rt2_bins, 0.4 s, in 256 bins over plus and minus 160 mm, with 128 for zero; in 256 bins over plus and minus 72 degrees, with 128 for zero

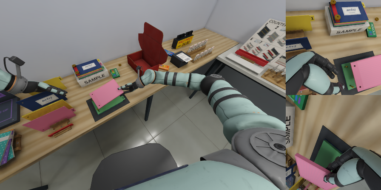R 509 10 88, -8 99 11, 12 12 -99, 2, tips 12 30 105, 20 44 106, 4 47 105. L 472 254 180, -24 -80 -56, -63 -31 71, 19, tips 13 -23 105, 17 -55 105, 3 -56 105. Base. Camera 141 -19 544, 54 -17 -82, -25 -97 4

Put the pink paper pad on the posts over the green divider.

0 128 123 125 127 132 128 255 129 128 128 128 128 128 128 128 128 128 128 128 128 128 128 193 128 128 128 128 128 128 128 128 128 128 128 128
